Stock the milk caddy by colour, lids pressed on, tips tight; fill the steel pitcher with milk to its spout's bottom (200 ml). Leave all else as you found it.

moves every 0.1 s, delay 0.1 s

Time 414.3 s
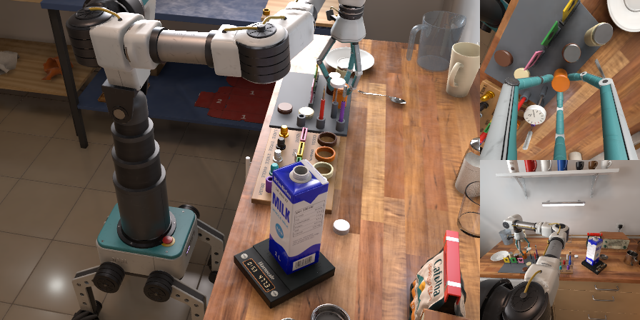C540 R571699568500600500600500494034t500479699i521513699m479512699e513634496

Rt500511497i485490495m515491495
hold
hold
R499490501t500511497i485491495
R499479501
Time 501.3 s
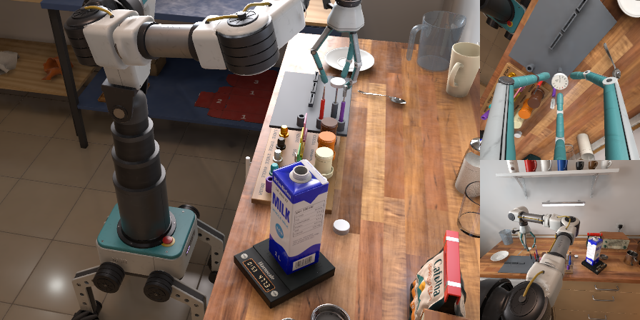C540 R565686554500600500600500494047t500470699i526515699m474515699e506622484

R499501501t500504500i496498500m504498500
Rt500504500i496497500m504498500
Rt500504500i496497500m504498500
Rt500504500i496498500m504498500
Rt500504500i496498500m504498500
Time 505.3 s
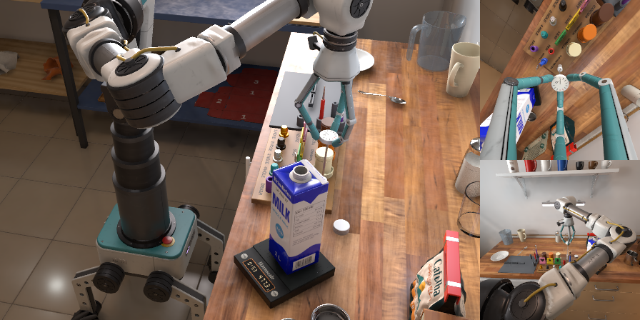C540 R547671476500600500600500494032t500478698i519511699m480512699e463622445

hold
hold
hold
hold
R499498502
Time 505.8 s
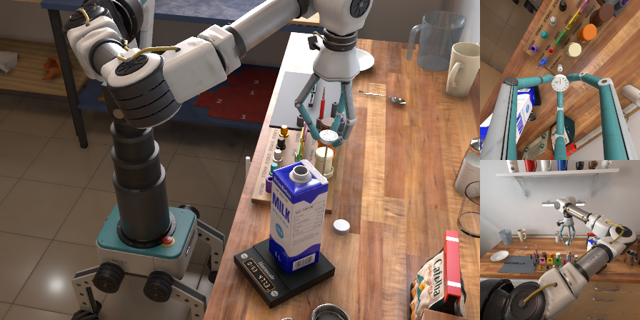C540 R547671476500600500600500494032t500478698i519511699m480512699e464622445

hold
hold
R499499502
R498501502499499499500i478489492m521489492
R498503503
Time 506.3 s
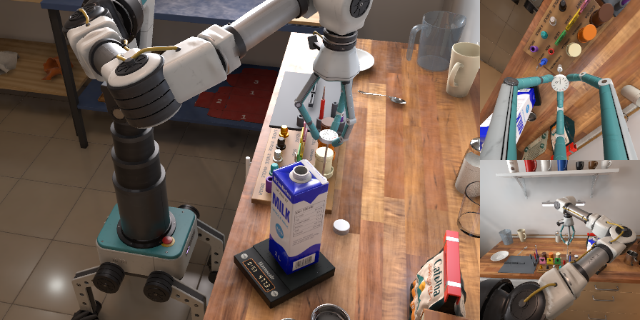C540 R547671476501600500600499494032t500478698i519511699m480512699e463622445

R498505502
R498506502500500499500
R499506501
R499506501
R499506501
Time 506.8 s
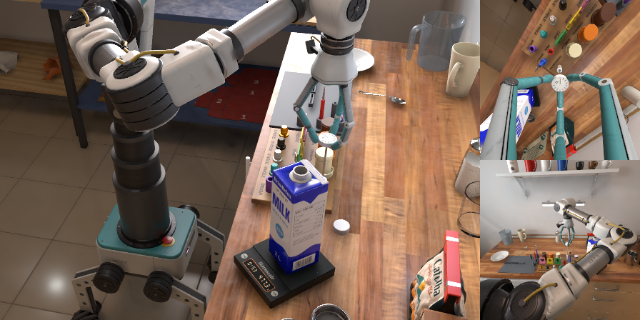C540 R547673476502600499600498494032t500478698i519511699m480512699e463623444

R499507502
R499507502
R499506502
R499506501
R499506501
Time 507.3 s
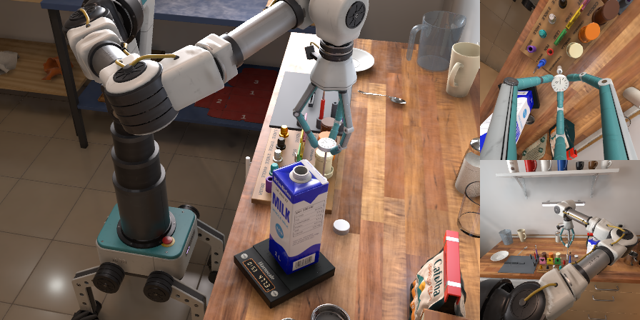C540 R547676476502600499600498494032t500478698i519511699m480512699e462625444

R499507501
R499507501
R499507502
R499506502t500513497
R499506502e498500499
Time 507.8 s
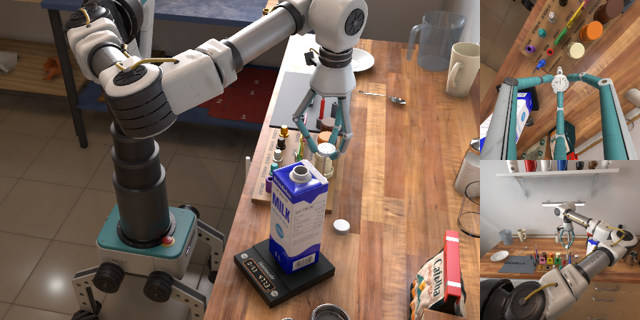C540 R547680476502600499600498494032t500478698i519511699m480512699e462626443

R499506501
R499506501
R499506501
R499506502
R499506502
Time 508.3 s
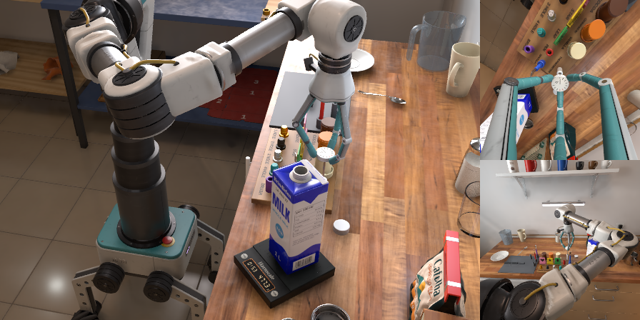C540 R547683476502600499600498494032t500478699i519511699m480512699e461626443

R499506502
R499507501
R499506501
R499504501
R499498501
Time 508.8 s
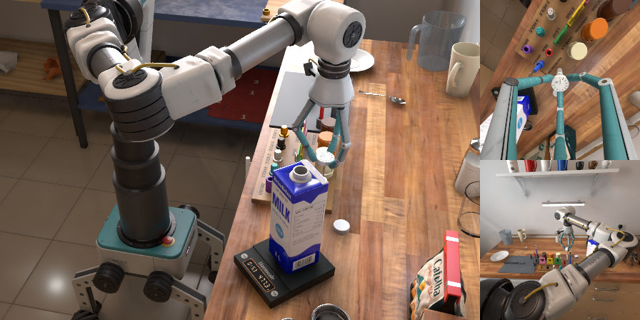C540 R547685476502600499600498494032t500478699i519511699m480512699e461627443

hold
hold
hold
R499499502
hold
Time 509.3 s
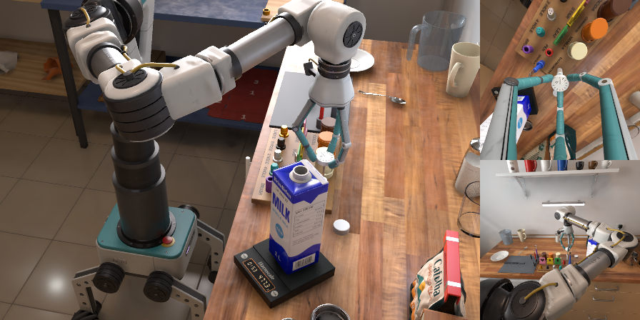C540 R547685476502600500600498494032t500478699i519511699m480512699e461627443

Rt500511497i482492494m517492494
R499498501t500504499i493497498m507497498
Rt500499500i501500500m499500500
R499497501i501500500m499500500
Rt500498500i501501500m499501500
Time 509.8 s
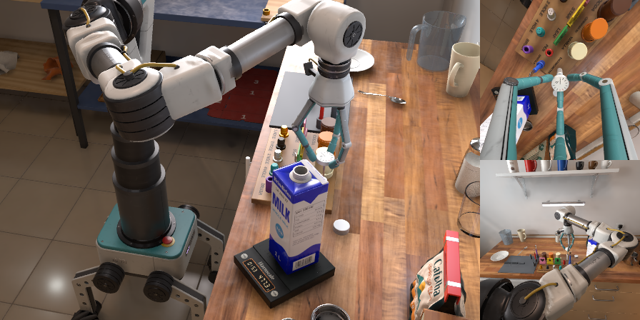C540 R547685476502600500600498494036t500476699i521512699m479513699e461627443

Rt500498500i502501500m499501500
Rt500496500i503502500m497502500
Ri503502500
Rt500497500i503502500
Rt500499501i500500501m499500501
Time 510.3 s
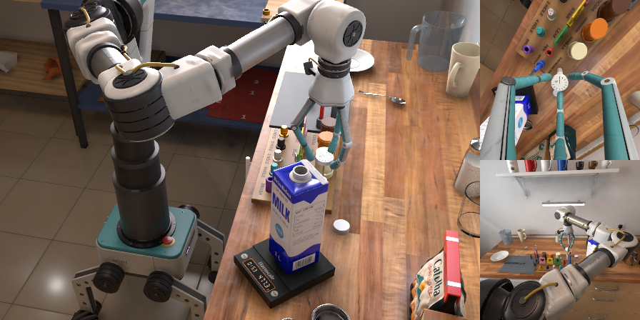C540 R547684476502600500600498494044t500472699i524514699m475515699e461627443

R499493502t500505501i494497501m504497501
R499483502t500511500i490494500m509494500
R500466505t500502499i497498499m502499499
R500450510t500506498i491495497m509495497
R501441523t500512496i484490493m516490494
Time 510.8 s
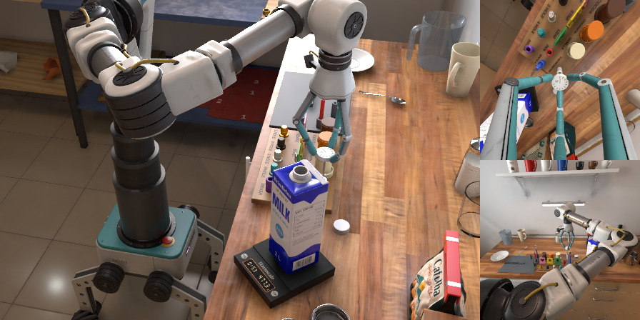C540 R547676477502600500600498494035t500476699i520512700m479512699e462624444

R503442538t500517495i478488492m522488493e521471518
R505453554i480489493m521488493e524465523
R506467565t500508499i491495498m509495498e525465526
R506482572500500501500t500507499i491495497m509495497e528471528
R505492562t500491504i511507505m491506505
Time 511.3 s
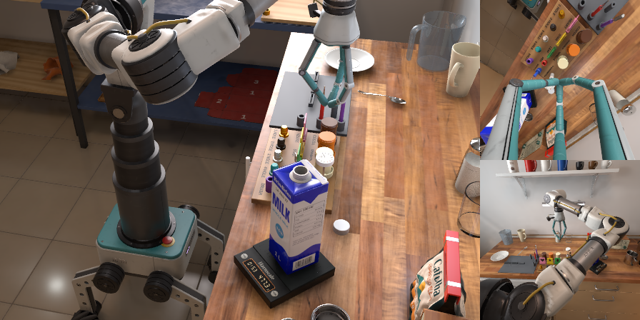C540 R549659496502600499600498494000t500493696i504501695m495502695e472612453

R503497541t500491504i511507505
Rm491506504
hold
Rt500499500
R499498501500500500500
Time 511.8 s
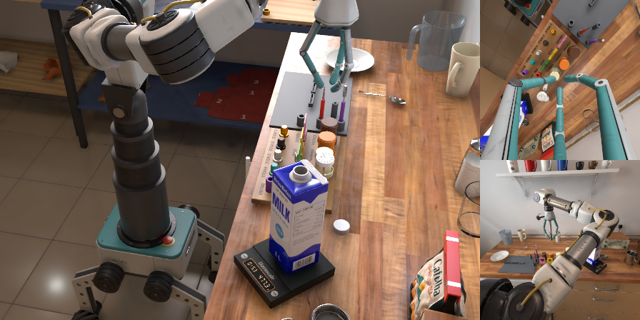C540 R550659506501600500600499494020t500483700i515508700m485508699e476609457

R499494504
R500488509
R501489524
R503496540
R505507553
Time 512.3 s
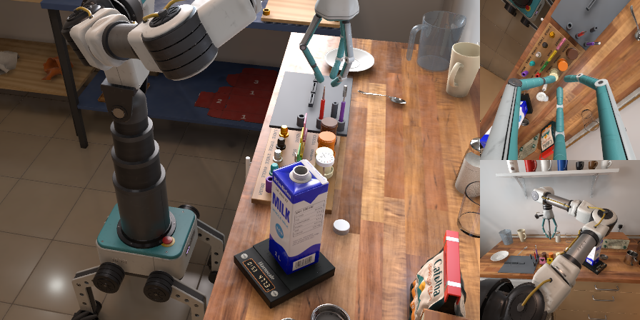C540 R551656512501600500600499494021t500483699i515508700m485508699e479607460

R506516560e527497526
R506523562
R504528560501500501500
R503535553
R503540544
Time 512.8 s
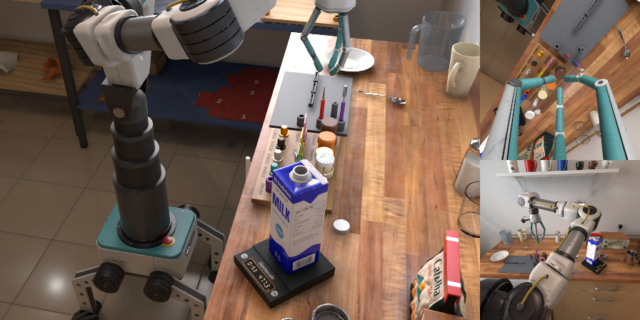C540 R554666535500600499600500494021t500483699i515508700m485508699e491607470

R502539530
R501533518
R500521509
R498511504e500504498
hold
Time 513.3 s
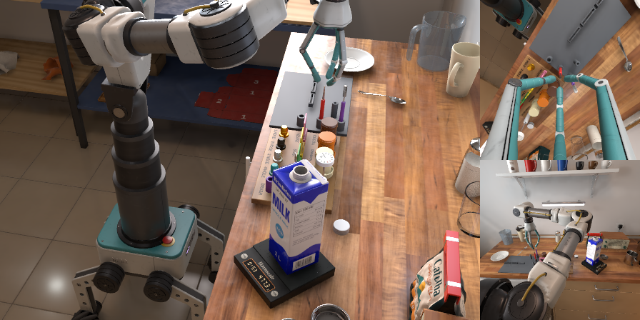C540 R555678542500600500600500494021t500483699i515508700m485508699e495612473

R499500501
hold
hold
hold
hold
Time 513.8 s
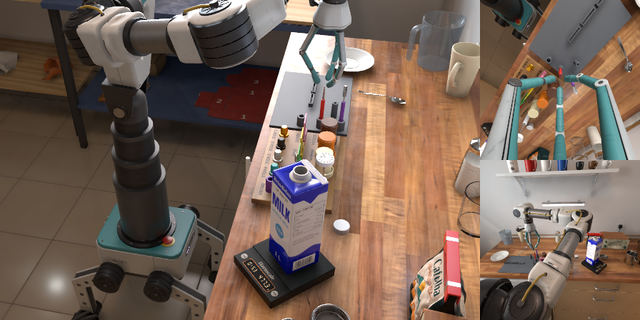C540 R555678542500600500600500494021t500483699i515508700m485508699e495612473

R499505501
R499511501
R499520501
R500526502
R500531502
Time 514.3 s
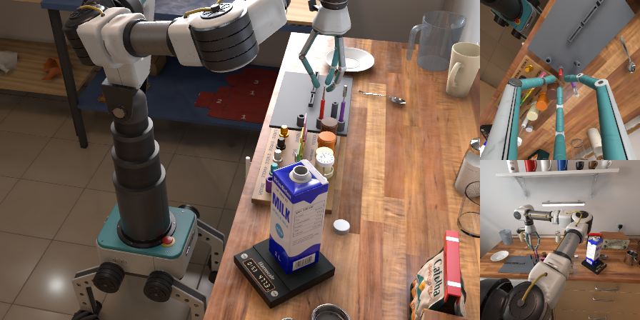C540 R555684542500600500600500494021t500483699i515508700m485508699e496615472

R500531502
R499527501
R499521501
R499513501
hold
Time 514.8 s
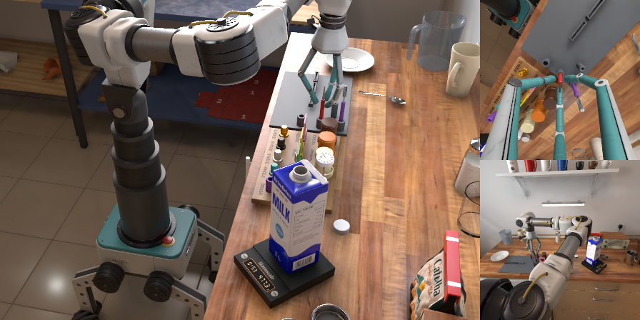C540 R555694542500600500600500494021t500483699i515508700m485508699e497620472

hold
hold
hold
Rt500505500i495498500m504498500
hold
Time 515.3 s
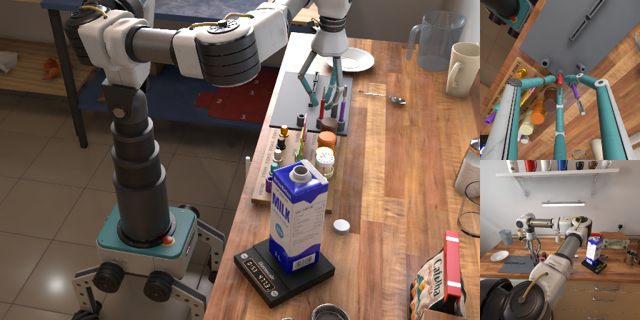C540 R555695542500600500600500494019t500484699i514508700m486508700e497621472

Rt500505500i495497500m505498500
Rt500505500i496497500m504498500
Rt500503499i496497498m504498498
Rt500509497i488493495m511493495
Rt500512495i484491492m515491493
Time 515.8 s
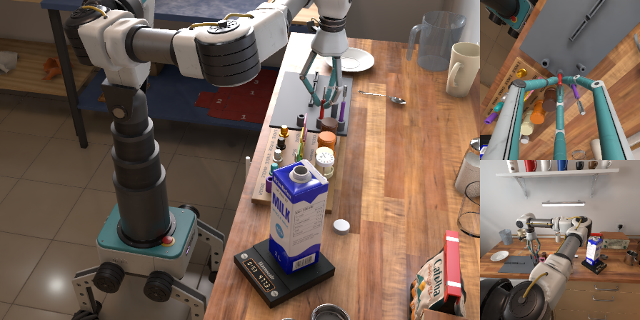C540 R555695542500600500600500494006t500490699i508505699m492505698e497621472

Ri485491494
Rm513493495
hold
hold
R499490501
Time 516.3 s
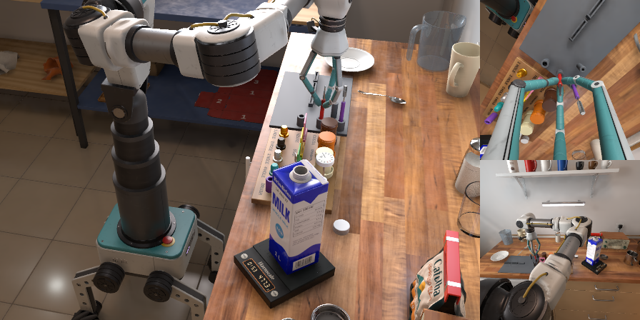C540 R555695542500600500600500494005t500491698i507505699m492504698e497621472

R499480501e497490500
R499467501e495482501
R498458498
R494449489
R490444476499501500500
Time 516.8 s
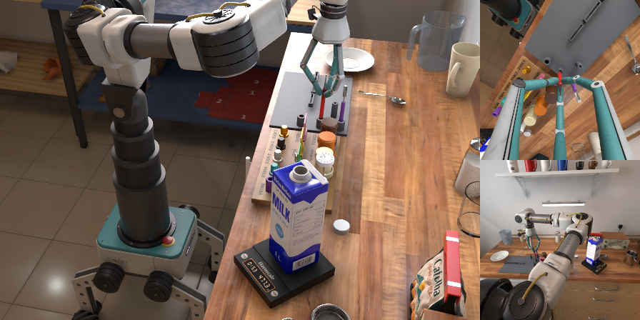C540 R555683541500600500600500494005t500491698i507505699m493504698e495614472

R485448461500502500500i486490493
R480457448500503500500
R477471439e458496461
R475481433499503500500
R474490431499503501500
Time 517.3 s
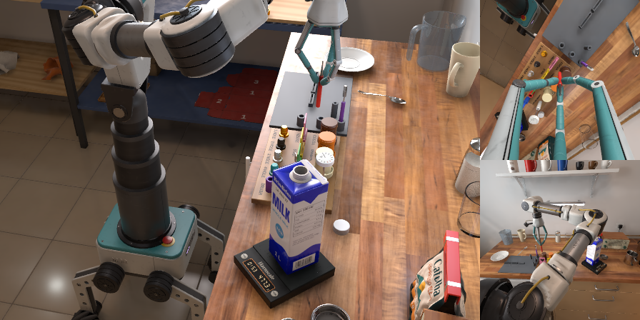C540 R547667521501600500600499491005t500491698i507505699m493504698e481610459

R473496431499503501500
R474504432500503501500
R475512434500503500500e451520466
R478526441499503500500
R481537452
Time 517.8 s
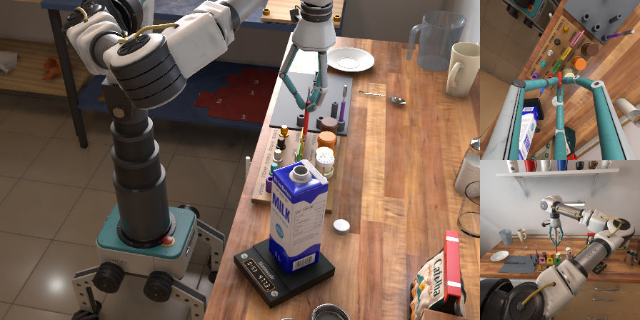C540 R537670494500600501599500487005t500491698i507505699m493504698e461617445

R487540469
R493535484
R496523494
hold
R499503501
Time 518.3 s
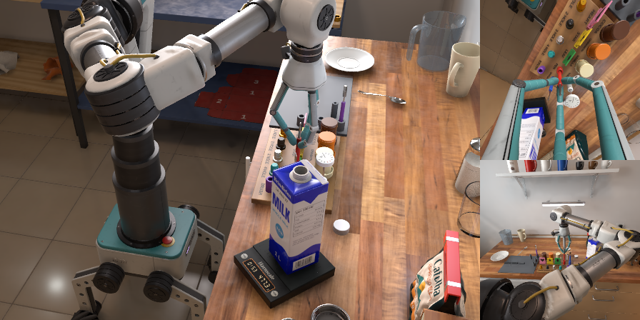C540 R534682485500600500599500486005t500491698i507505699m493504698e455624441

hold
Ri487489494
hold
hold
R499500501501501500500
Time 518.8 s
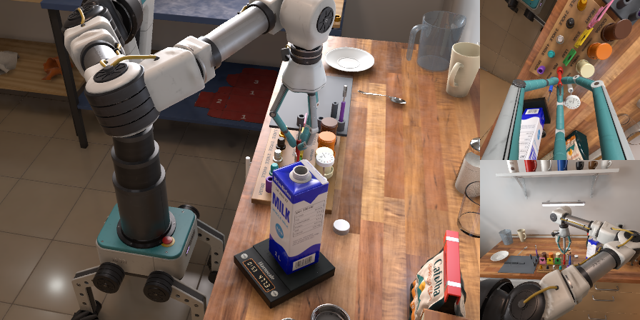C540 R534683486500600500599500486005t500491698i508504699m493504698e455624441

R499502501501501499500
R500505501
R500506502501500499500
R500506502
R499506502
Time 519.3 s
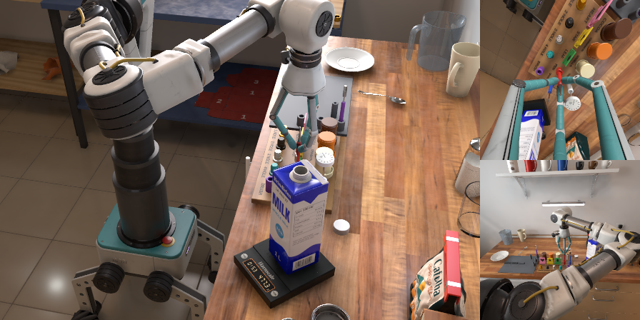C540 R534685486501600501599499485005t500491698i508504699m493504698e454625441

R499506501
R499507501i485490493
R499507501
R499507501
R499506501
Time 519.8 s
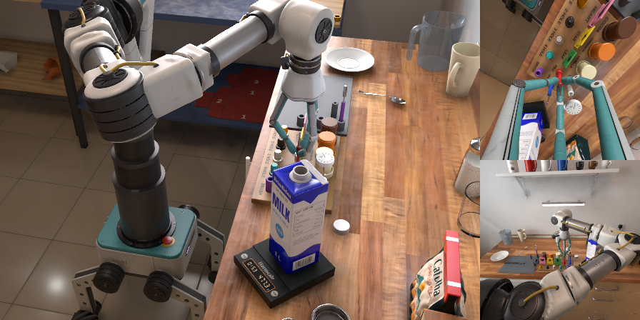C540 R534688486501600501599499485005t500491698i508504699m493504698e454626440

R499506501
R499506501
R499507502
R499507502
R499507502
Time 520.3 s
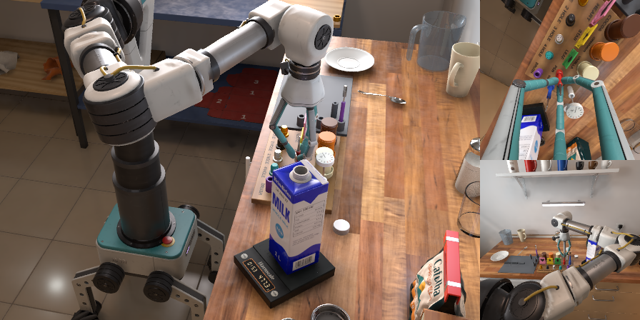C540 R534691486501600501599499485005t500491698i508504699m493504698e454627440

R499506501
R499506501
R499506501
R499505502
R499499501t500512495i483489492m514491494
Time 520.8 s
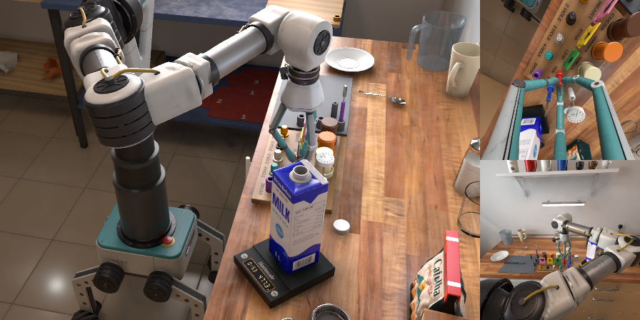C540 R534693486501600501599499485005t500491698i508504699m493504698e454628440

R499498501t500513495i482488491m515491493
hold
Rm515491494
hold
hold
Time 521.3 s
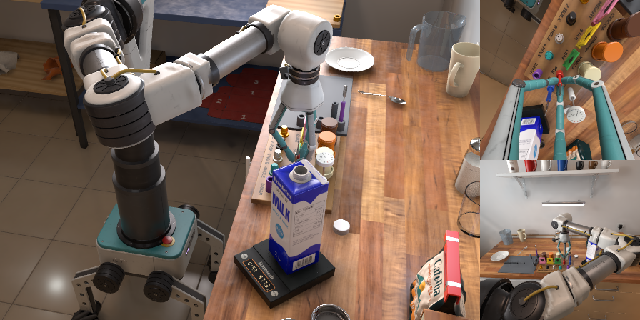C540 R534693486501600501599499485004t500491698i507504699m493504698e454628440

R500498502t500510497i487491494m511493496
Rt500503499i495497498m504498498
R499497502t500499500i501500500m499500500
Rt500499500i501501500m499501500
R499498501t500498500i501501500m499501500
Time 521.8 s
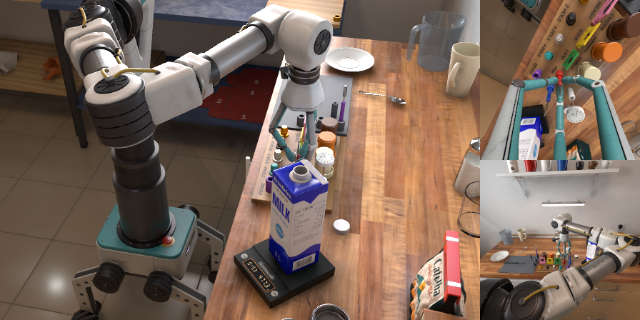C540 R534693486501600501599499485008t500489699i509505699m491505699e454628440

Rt500498500i502501500m498501500
hold
Rt500499500i503501500m497501500
R500495503t500497500i504502500m496502500
R501487504
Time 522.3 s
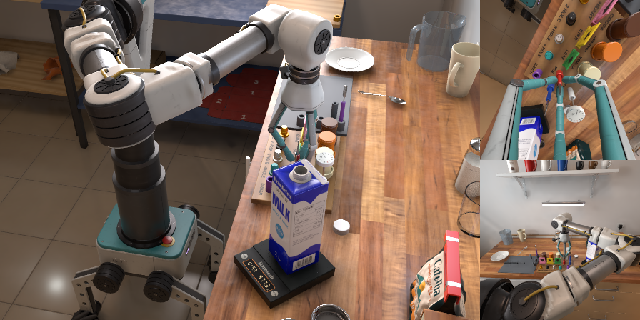C540 R534693486501600501599499485015t500486699i512507699m488507699e454628440

R505478512t500497501m498502501
R512471524m499501501
R520470538
R527471549
R531476555e547481529
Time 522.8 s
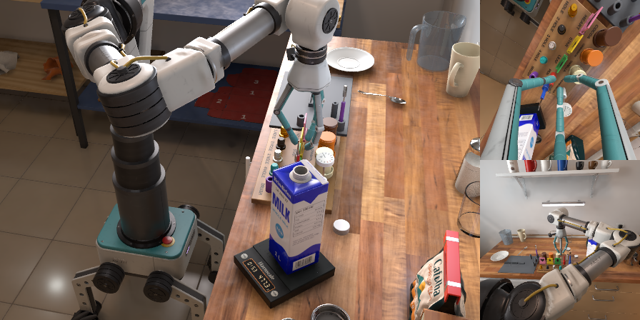C540 R540683495501600501599499485020t500483700i514508699m486508700e463623445

R532480557e547479533
R532483558499500500500e547482536
R532484559e546484539
R533485559e545486542
R533487560500500500500
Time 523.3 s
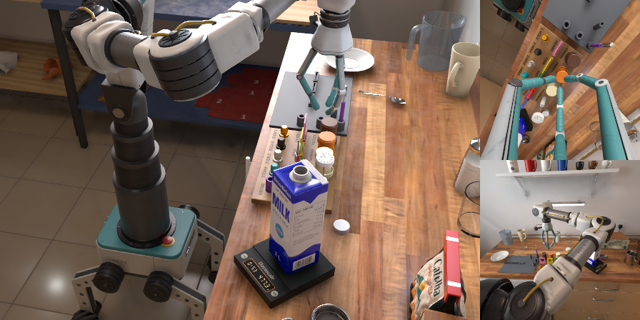C540 R553676517500600500599500485021t500483700i514508699m486508700e483615459

R532490559
R531493557
R526499548
R519506535
R510509521
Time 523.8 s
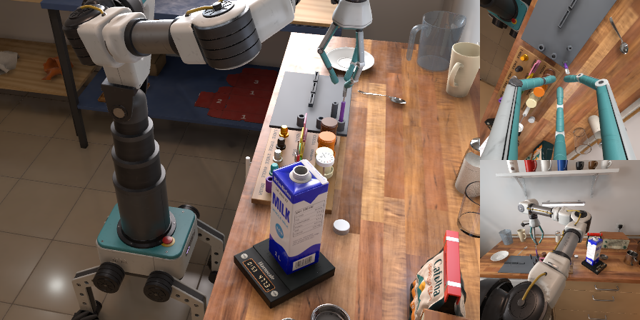C540 R566675537500600500599500485021t500483700i514508699m486508700e498613476

R504507510
R501503504
hold
hold
hold
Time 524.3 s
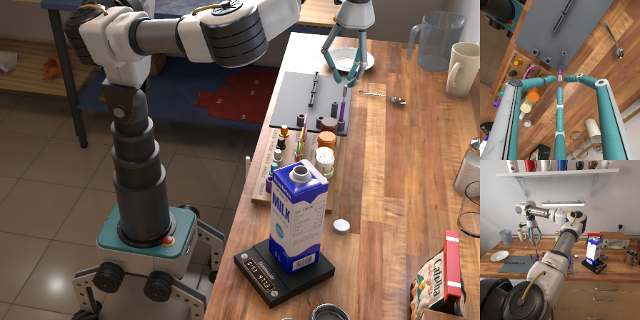C540 R567677540500600500599500485021t500483700i514508699m486508700e500614478

hold
hold
R499505502
R499513502
R499523501e503511498
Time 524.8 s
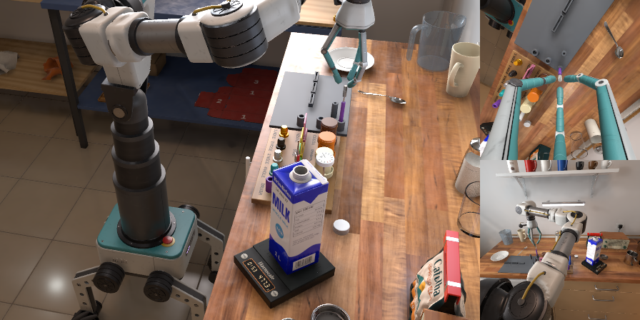C540 R567678540500600500599500485021t500483700i514508699m486508700e500615478

R499530501e502511497
R499533501e502514496
R499534501
R499530502
R499524501
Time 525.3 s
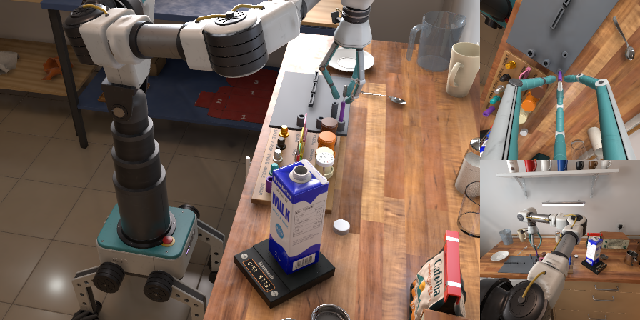C540 R567691540500600500599500485021t500483700i514508699m486508700e500620476

R499515502
hold
hold
hold
hold
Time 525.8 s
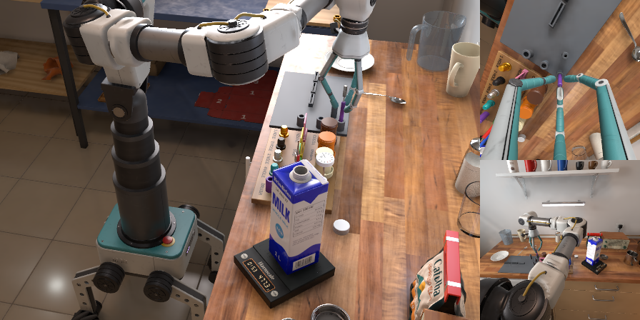C540 R567695540500600500599500485021t500483700i514508699m486508700e501622476

Rt500503500i498499500m503498500
Rt500505500i496498500m505497500
Rt500505500
Rt500505500i496498501m505497500
Rt500504500i496498500
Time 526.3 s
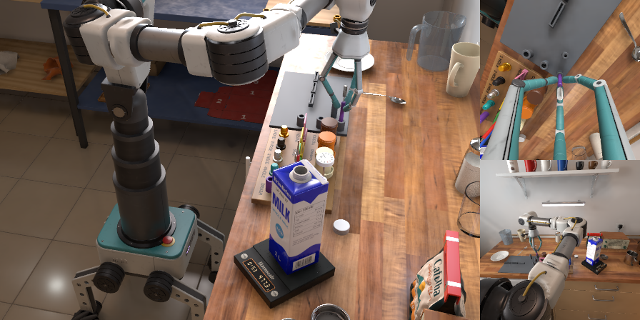C540 R567695540500600500599500485010t500489700i510506699m491505700e501622476

Rt500504499i496498499m504497499
Rt500509496i489493494m512493494
Rt500515493i482489491m519489490
Rt500513495i484491493m517490492
Rt500515494i481489491m520489491
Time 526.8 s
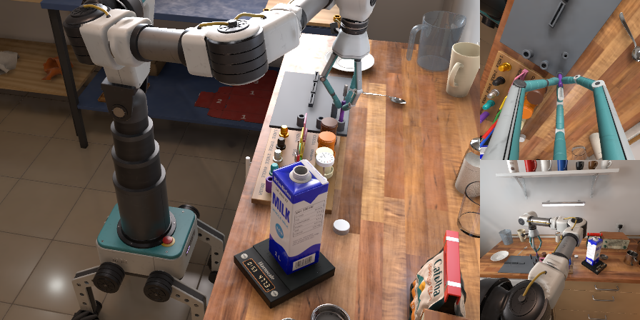C540 R567695540500600500599500485004t500492698i508505699m493504699e501622476

Rt500515494i480488490m520488490
Rm521488490
hold
hold
R499490501
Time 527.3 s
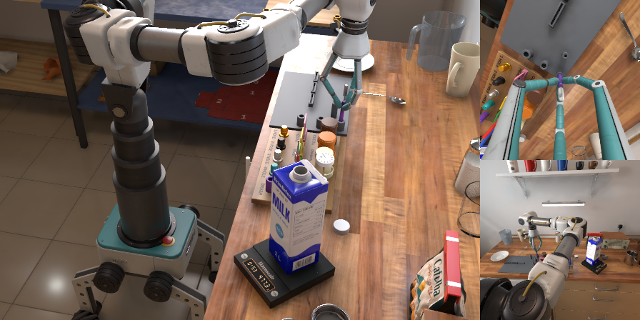C540 R567695540500600500599500485004t500492698i508505698m493504699e501622476

R499480501
R499468501
R497460499
R491451491499501500500e490477496
R483446481499503500500e482475487
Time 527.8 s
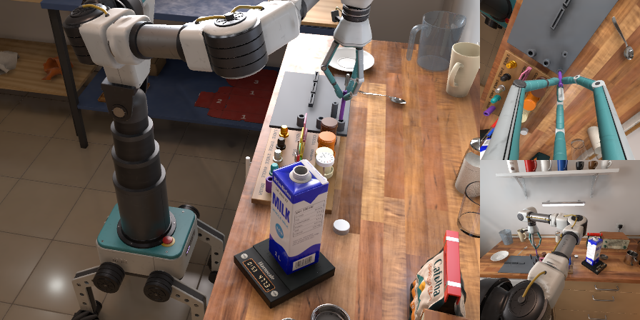C540 R567683539500600500599500485004t500492698i508505698m493504699e499617476

R473452467499504500500e472478474
R464463457500506500500e464486463
R458478449500506501500e457496455
R455490445500507501500e453502453
R454498443500507501500
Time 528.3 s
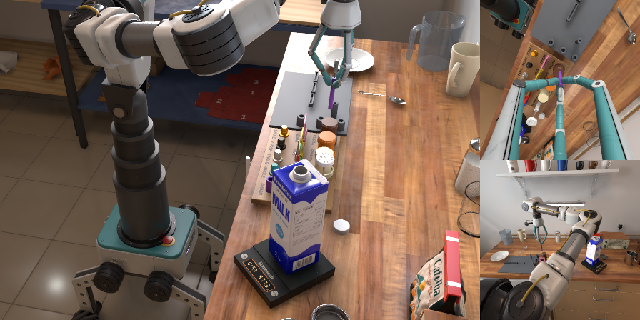C540 R553670522500600500598500478004t500492698i508505698m493504699e485612462

R454503444500508501500
R454505444500508501500
R454506444499508500500
R454508444499507500500
R454510444499507500500i480487491
